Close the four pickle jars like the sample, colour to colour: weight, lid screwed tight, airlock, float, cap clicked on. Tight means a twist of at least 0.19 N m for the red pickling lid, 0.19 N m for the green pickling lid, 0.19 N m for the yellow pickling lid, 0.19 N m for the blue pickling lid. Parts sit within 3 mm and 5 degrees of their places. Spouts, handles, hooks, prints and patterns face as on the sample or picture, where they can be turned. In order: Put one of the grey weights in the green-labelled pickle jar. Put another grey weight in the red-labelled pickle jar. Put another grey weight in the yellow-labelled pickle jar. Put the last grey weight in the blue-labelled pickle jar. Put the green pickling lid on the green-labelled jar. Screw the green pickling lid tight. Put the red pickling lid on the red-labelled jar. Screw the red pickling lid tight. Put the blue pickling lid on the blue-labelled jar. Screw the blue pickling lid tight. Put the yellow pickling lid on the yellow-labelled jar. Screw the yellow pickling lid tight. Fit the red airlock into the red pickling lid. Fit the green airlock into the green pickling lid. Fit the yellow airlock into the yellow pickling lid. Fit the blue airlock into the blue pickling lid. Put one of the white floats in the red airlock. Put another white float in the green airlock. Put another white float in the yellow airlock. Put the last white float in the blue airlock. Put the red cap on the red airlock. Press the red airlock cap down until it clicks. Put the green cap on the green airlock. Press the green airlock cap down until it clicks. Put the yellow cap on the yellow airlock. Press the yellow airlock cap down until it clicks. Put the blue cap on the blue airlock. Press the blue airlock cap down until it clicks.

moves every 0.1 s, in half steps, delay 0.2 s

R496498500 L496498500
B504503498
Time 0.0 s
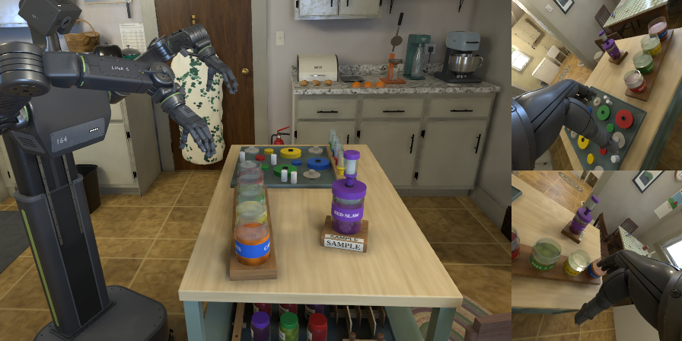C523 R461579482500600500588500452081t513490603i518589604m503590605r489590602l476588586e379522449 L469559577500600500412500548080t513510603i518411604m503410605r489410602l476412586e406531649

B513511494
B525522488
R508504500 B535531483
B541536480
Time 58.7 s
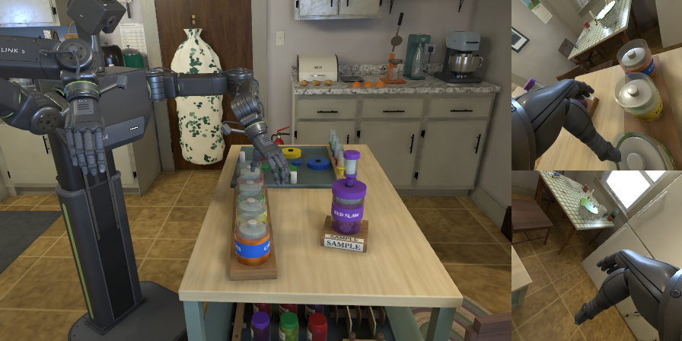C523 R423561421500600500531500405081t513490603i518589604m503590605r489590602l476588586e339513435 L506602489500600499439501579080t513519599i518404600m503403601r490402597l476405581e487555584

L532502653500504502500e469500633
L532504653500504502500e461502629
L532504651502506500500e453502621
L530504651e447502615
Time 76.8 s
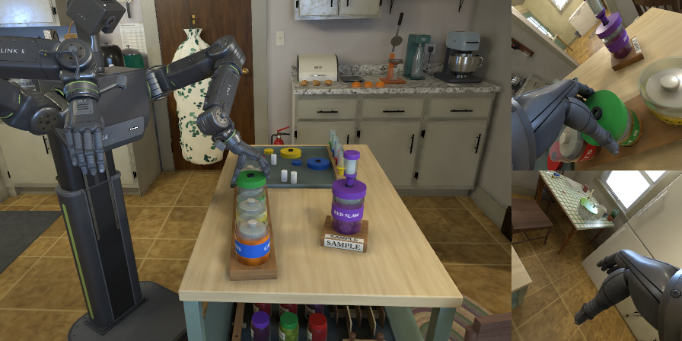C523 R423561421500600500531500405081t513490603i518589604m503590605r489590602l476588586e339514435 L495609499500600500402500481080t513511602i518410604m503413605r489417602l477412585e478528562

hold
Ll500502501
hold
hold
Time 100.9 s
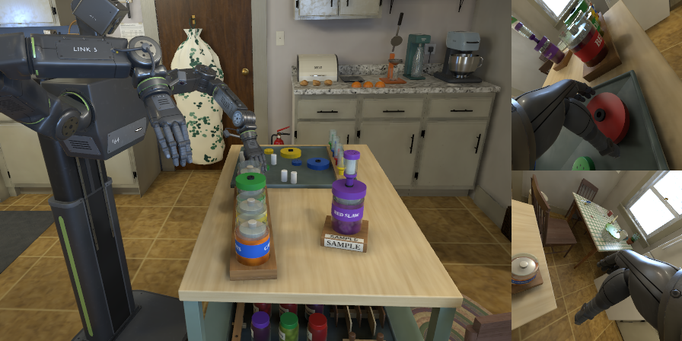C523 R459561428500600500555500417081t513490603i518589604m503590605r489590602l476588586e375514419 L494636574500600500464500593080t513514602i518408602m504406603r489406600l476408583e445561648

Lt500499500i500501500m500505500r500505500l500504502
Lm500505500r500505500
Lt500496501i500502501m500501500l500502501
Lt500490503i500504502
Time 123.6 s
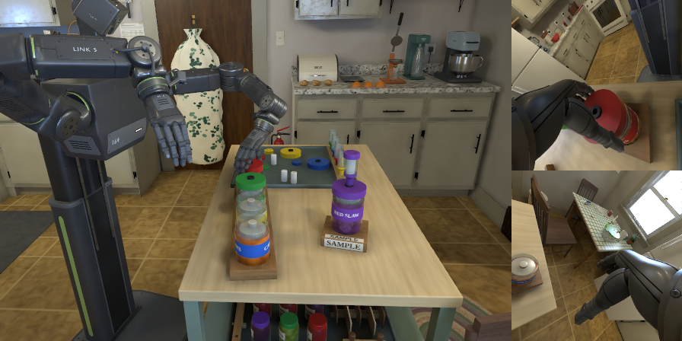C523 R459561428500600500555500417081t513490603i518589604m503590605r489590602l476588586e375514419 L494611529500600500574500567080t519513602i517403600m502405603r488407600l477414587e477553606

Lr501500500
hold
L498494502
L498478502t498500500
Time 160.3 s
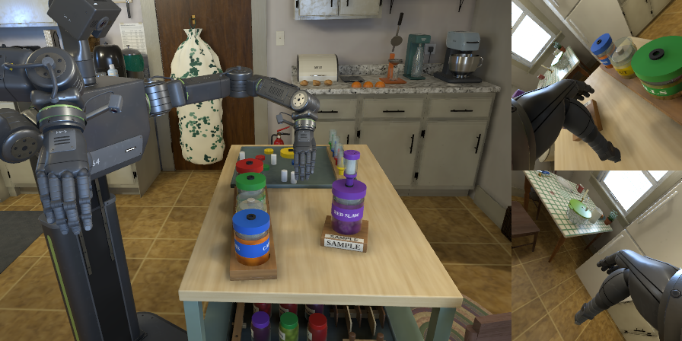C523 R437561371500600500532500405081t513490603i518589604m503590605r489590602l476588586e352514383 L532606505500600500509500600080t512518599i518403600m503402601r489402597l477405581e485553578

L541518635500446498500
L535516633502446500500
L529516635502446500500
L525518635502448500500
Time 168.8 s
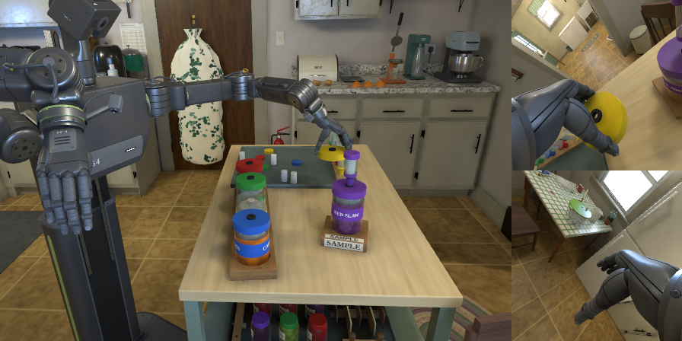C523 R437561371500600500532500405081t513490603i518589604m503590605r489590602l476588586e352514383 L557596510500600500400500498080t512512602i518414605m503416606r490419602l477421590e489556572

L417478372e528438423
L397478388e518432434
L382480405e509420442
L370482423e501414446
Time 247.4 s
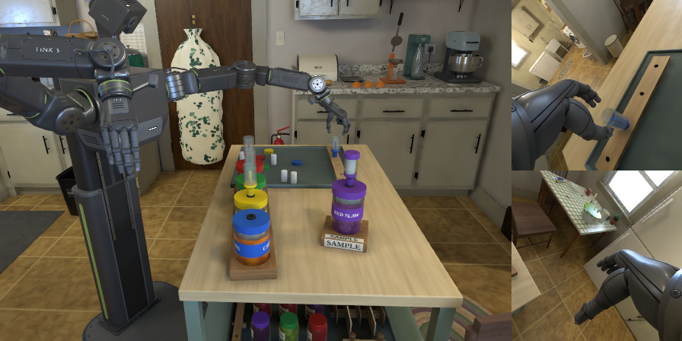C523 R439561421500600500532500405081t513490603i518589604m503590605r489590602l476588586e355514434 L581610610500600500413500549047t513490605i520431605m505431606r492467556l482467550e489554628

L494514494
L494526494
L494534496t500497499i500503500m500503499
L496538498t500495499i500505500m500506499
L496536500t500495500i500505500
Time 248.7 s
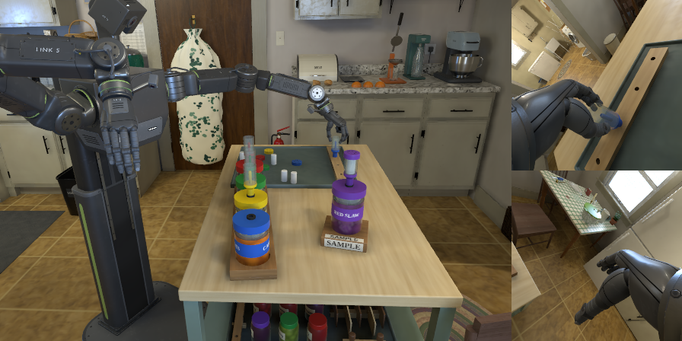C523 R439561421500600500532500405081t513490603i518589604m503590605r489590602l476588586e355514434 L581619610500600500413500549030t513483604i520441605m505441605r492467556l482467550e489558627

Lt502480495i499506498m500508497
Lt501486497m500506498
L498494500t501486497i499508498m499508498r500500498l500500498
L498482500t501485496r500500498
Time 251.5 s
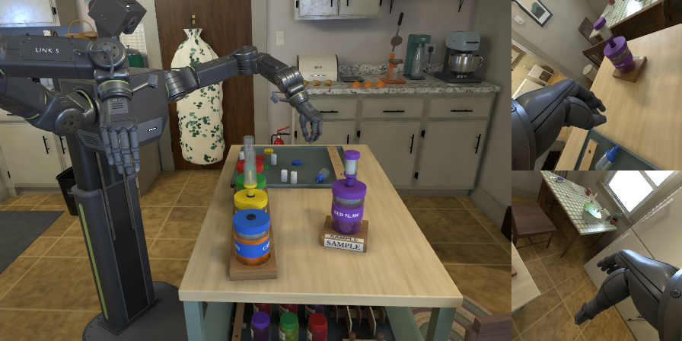C523 R439561421500600500532500405081t513490603i518589604m503590605r489590602l476588586e355514434 L543592535500600500426500567001t513468605i520453606m505454606r492466555l482467550e492540618

Lt501495498i500500499m500504497
Lt500509502i501487503m499508490
Lt500524504i499470503m499511476r500500501
Lt498536502i496462500m500508468l500500501
Lt501532499i494469496m501500469
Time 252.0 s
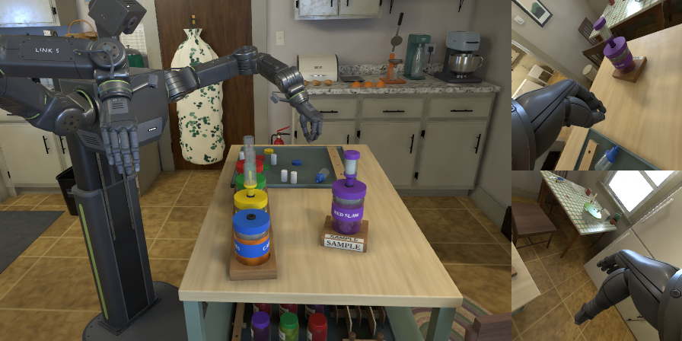C523 R439561421500600500532500405081t513490603i518589604m503590605r489590602l476588586e355514434 L543592534500600500426500567000t513465604i520454606m504459602r492466554l482467549e492540618

Lt501524496i495481495m501497483
Lt501516496i496491497
Lm500498497
hold
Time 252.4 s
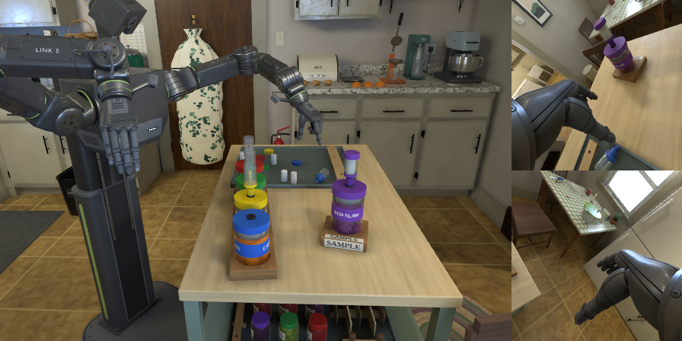C523 R439561421500600500532500405081t513490603i518589604m503590605r489590602l476588586e355514434 L543592535500600500426500567048t513501606i515417606m505465565r492466555l482467550e492540618

hold
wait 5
L502494508498498500500t500492502i500503501
L506492518496498502500t500486501i500508501
L519508538488492506500t500484501i500511501
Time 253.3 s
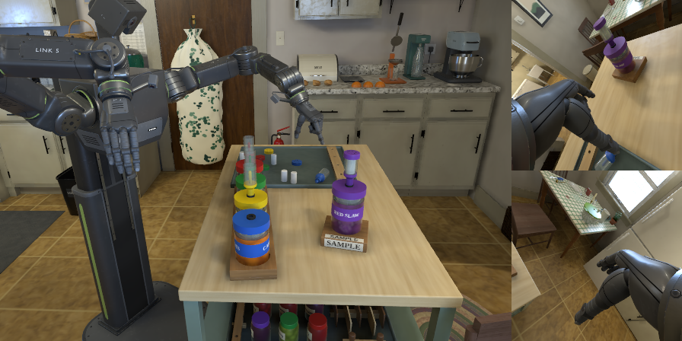C523 R439561421500600500532500405081t513490603i518589604m503590605r489590602l476588586e355514434 L543592535500600500426500567061t513511603i513411604m505463562r492466555l482467550e492540618

L529532557482488510500t500488500i500511500
L540560575476482515500t499495500i499505500
L546576587472480517500i499506500
L550586595470478517500t500494500i500506500
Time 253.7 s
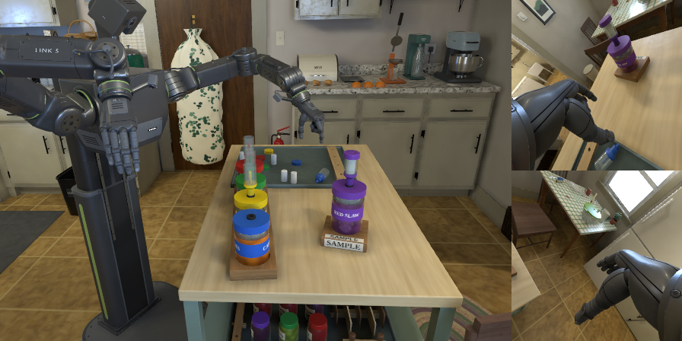C523 R439561421500600500532500405081t513490603i518589604m503590605r489590602l476588586e355514434 L545593538497600495424501565040t513495604i513423605m505463562r492466555l482467550e491542621

L550590597470478519500t500499500i500502500
L550592597470478519500t500495500i500505500
L548594595472478521500t500502500i500499500
L544596585476480517500
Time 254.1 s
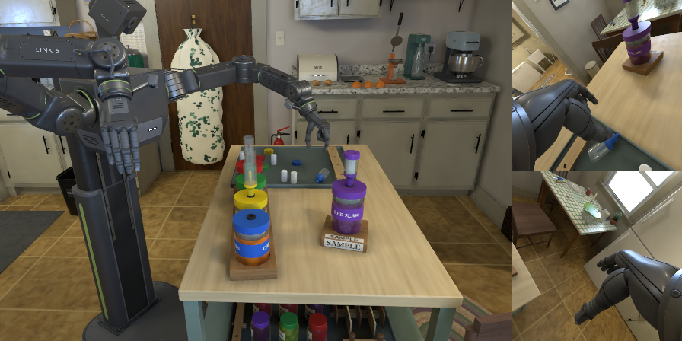C523 R439561421500600500532500405081t513490603i518589604m503590605r489590602l476588586e355514434 L553607553488597478417502555032t512491604i513429605m505463562r492466555l482467550e488552629

L536594569480484514500i500498500
L523582545
L511564526e512522484
L504540512
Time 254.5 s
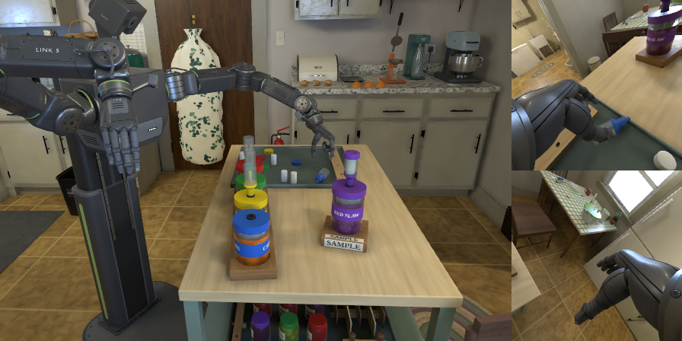C523 R439561421500600500532500405081t513490603i518589604m503590605r489590602l476588586e355514434 L559619564482592466412500548034t512492604i513429605m505463562r492466555l482467550e488557630

L500520504
hold
hold
hold
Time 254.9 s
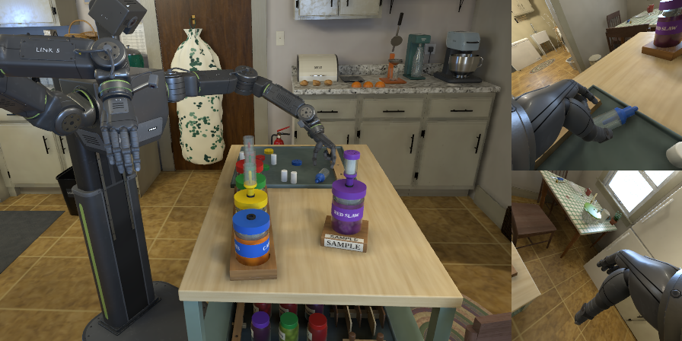C523 R439561421500600500532500405081t513490603i518589604m503590605r489590602l476588586e355514434 L561628567481591463411500546034t512493604i513428605m505463562r492466555l482467550e489560628

hold
L498510498500502500500
L498522496498504500500
L498530496
L498532498
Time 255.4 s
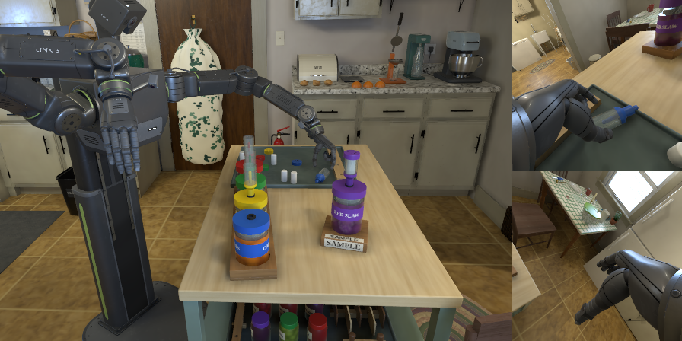C523 R439561421500600500532500405081t513490603i518589604m503590605r489590602l476588586e355514434 L561629566481591463411500546034t512493604i513428605m505463562r492466555l482467550e489561627

L498532500500502500500
L498530500
L498520500
hold
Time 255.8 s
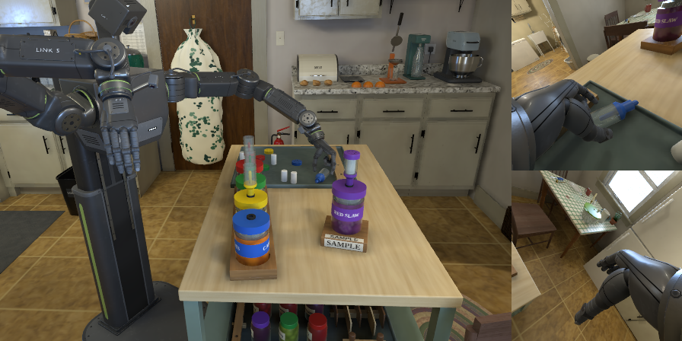C523 R439561421500600500532500405081t513490603i518589604m503590605r489590602l476588586e355514434 L561634566480590462412500548034t512493604i513428605m505463562r492466555l482467550e490563626

hold
hold
hold
hold
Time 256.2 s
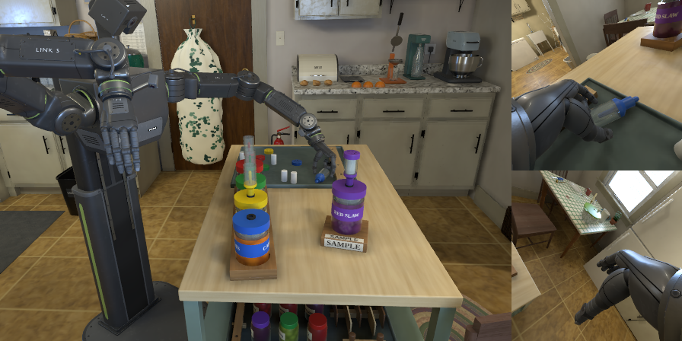C523 R439561421500600500532500405081t513490603i518589604m503590605r489590602l476588586e355514434 L561636566480590463412500548034t512493604i513428605m505463562r492466555l482467550e490565625

hold
Lt500495500i500505500
hold
Lt500495500i500505500
Lt500496500i500505500
Lt500496500i500505500
Lt500496500i500505500
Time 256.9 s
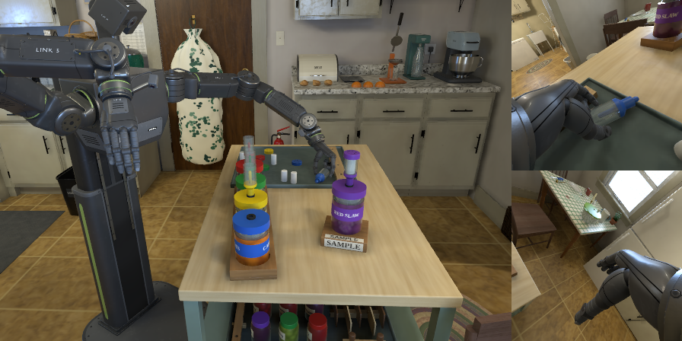C523 R439561421500600500532500405081t513490603i518589604m503590605r489590602l476588586e355514434 L561636566480591463412500548027t513488604i513434605m505463562r492466555l482467550e490565625

Lt500496500i500505500
Lt500496500i500505500
Lt500496500i500505500
Lt500496499i500505499
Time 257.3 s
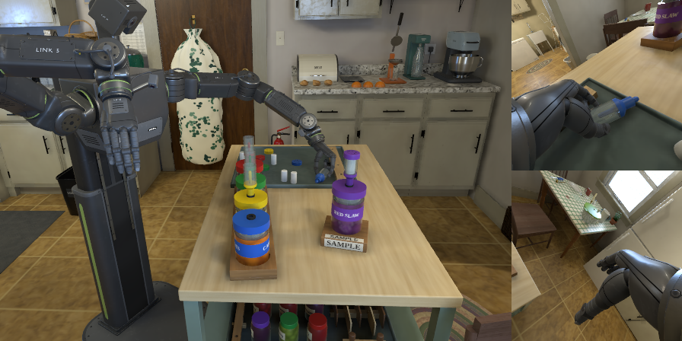C523 R439561421500600500532500405081t513490603i518589604m503590605r489590602l476588586e355514434 L561636566480591463412500548020t513484605i513439605m505463562r492466555l482467550e490565625

Lt501486497i502515496m500500498r500500498l500499498
Lt502476493i503524492m500500497l501500498
Lt502474492i504525491r500500497
Lt502473491i504526490m500500497l501500498
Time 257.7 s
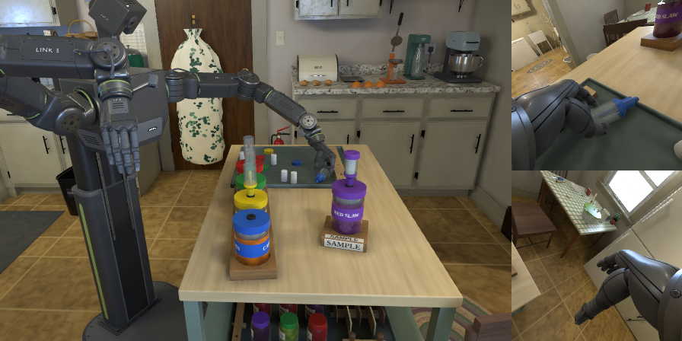C523 R439561421500600500532500405081t513490603i518589604m503590605r489590602l476588586e355514434 L561636566480591463412500548017t513482604i513441605m505463561r492466554l482467549e490565625

Lt502473491r500500498
Lm500500497r500500498l500500498
Lr500500498l500500498
hold
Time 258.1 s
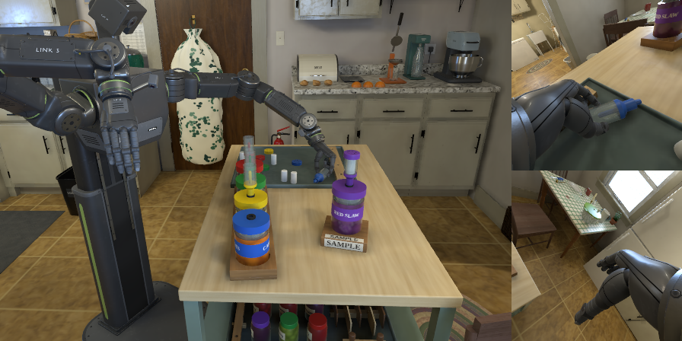C523 R439561421500600500532500405081t513490603i518589604m503590605r489590602l476588586e355514434 L561636566480591463412500548016t511481604i516442605m505463558r492466552l483467547e490565625

Lt506474491m500500498r500500498l500500498
hold
hold
L498482500m500500498r500499498l500499499
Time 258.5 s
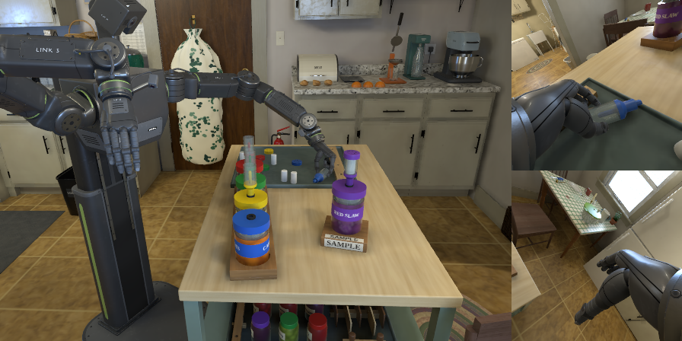C523 R439561421500600500532500405081t513490603i518589604m503590605r489590602l476588586e355514434 L561636566480591463412500548016t512481604i516441605m505463555r492466550l482467545e490565625

L498462500
L498438500
L496420500
L496410496
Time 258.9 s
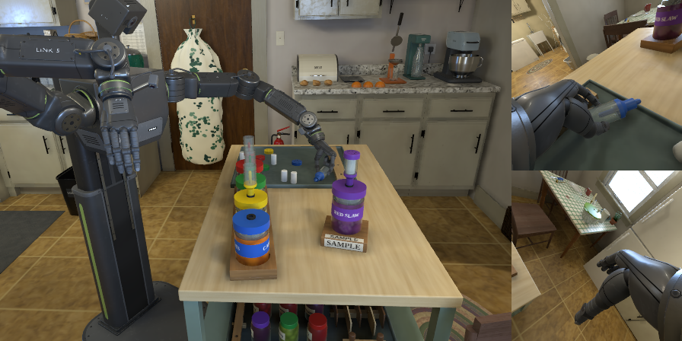C523 R439561421500600500532500405081t513490603i518589604m503590605r489590602l476588586e355514434 L561633566480591463412500548016t513481604i516441605m505463553r492465548l482466543e490564625

L494406490
Re500500500 L492408480500502498500e492464512
L487408470500504492500t505474491m500499499r499499499l500499499
L483408452500508482500
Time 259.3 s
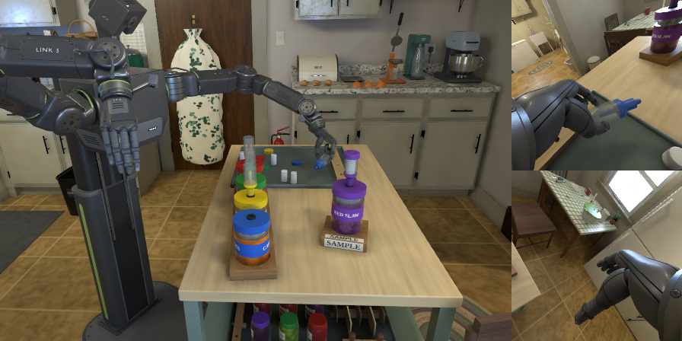C523 R439561421500600500532500405081t513490603i518589604m503590605r489590602l476588586e355514434 L561620565480591463412500548016t513481604i516441605m505463553r492465548l482466543e488559629

L476404433499514470500
L470404413499520462500
L464404397499522456500
L461406387499524454500
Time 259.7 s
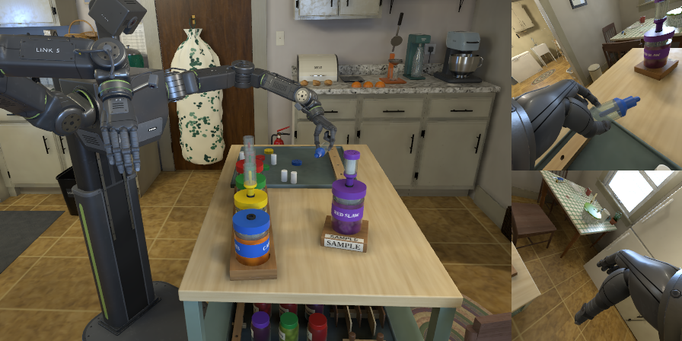C523 R439561421500600500532500405081t513490603i518589604m503590605r489590602l476588586e355514434 L559607558487592464415508552016t515481604i515441605m505462552r491465547l482465543e487554631

L459408381501524454500e515466474
L459408379503524454500e519460466
L457408379505524454500e523454455
L457410379505524454500
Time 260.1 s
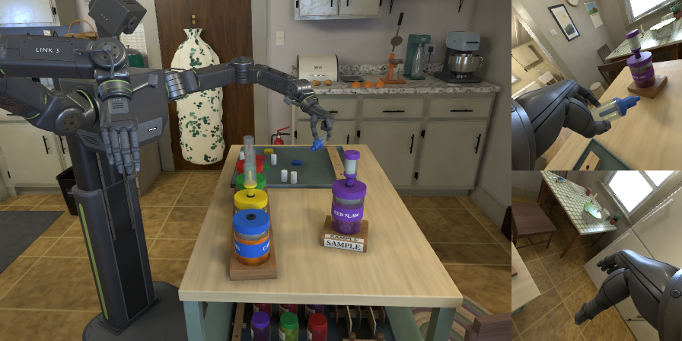C523 R439561421500600500532500405081t513490603i518589604m503590605r489590602l476588586e355514434 L554593541505593464426527561016t516481604i515441605m505462552r491465547l482465542e487551630

L457412381507524454500
L455416381509524454500
L451422381511524454500
L445434381511522454500
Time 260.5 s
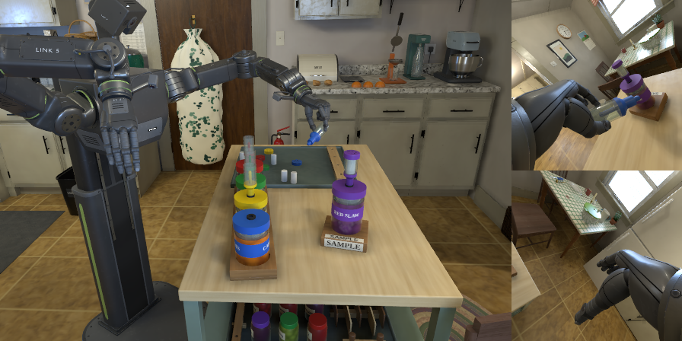C523 R439561421500600500532500405081t513490603i518589604m503590605r489590602l476588586e355514434 L548578521525591466445542572016t516481604i515441605m505462552r491465547l482465542e492543620

L441444381513522456500
L435456384513522456500e524474413
L429466386515522456500e520472410
L423478386517520456500e518474406
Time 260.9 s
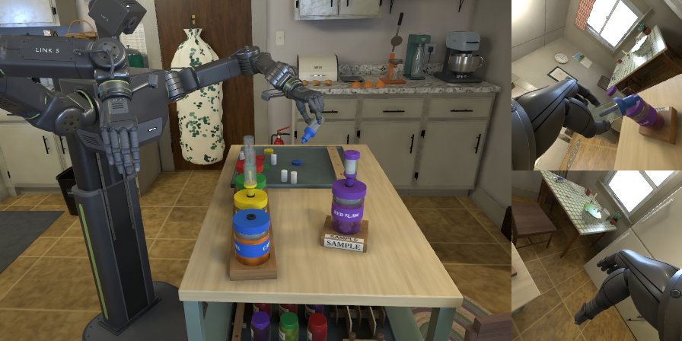C523 R439561421500600500532500405081t513490603i518589604m503590605r489590602l476588586e355514434 L541569505540586468462547580016t516481604i515441605m505462552r491465547l482465542e495539612

L417486388517520456500e514476400
L411496388519518456500
L409504388519518456500
L405508388521516455500
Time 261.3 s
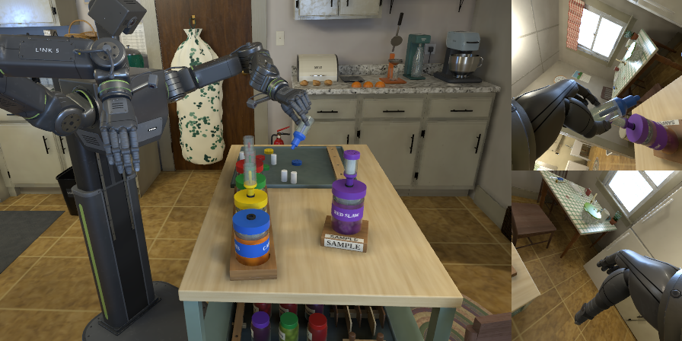C523 R439561421500600500532500405081t513490603i518589604m503590605r489590602l476588586e355514434 L531566488556577470482546587016t516481604i515441605m505462552r491465547l482465542e497535598

L405510388523516455500e489480370
L403510388525514457500e477476363
L403510388525514457500e465474359
L403512390525512457500e453476357
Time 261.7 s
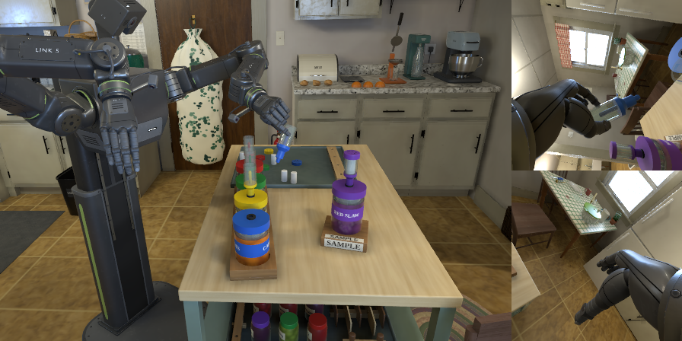C523 R439561421500600500532500405081t513490603i518589604m503590605r489590602l476588586e355514434 L517567471570566473500538593016t516481604i515441605m505462552r491465547l482465542e498533580

L405514390527512457500
L411522396527510459500
L420538408525510463500
L442566435517506474500e456530403
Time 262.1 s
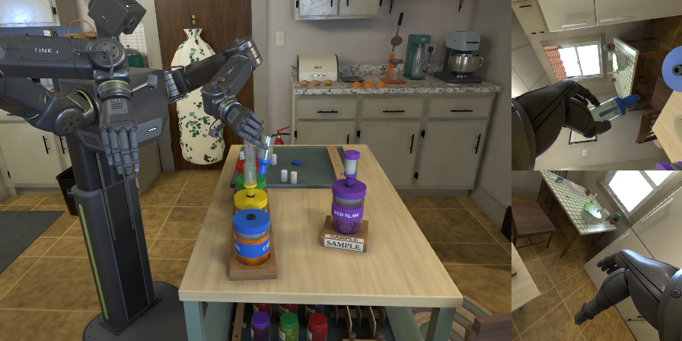C523 R439561421500600500532500405081t513490603i518589604m503590605r489590602l476588586e355514434 L502569451583550477514521597016t516481604i515441605m505462552r491465547l482465542e489528554

L463592463e476550433
L484592486e493556458
L494578498e499548474
L498550502
